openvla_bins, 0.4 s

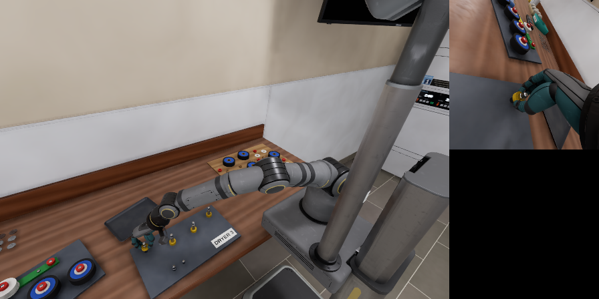R -276 334 729, -3 85 52, -100 -4 0, 17, tips 13 25 104, 17 55 105, 4 54 105. Base. Camera 1540, 3 -86 -51

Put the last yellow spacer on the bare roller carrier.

128 135 132 128 128 128 5 128 128 128 128 128 128 128 128 128 128 128 128
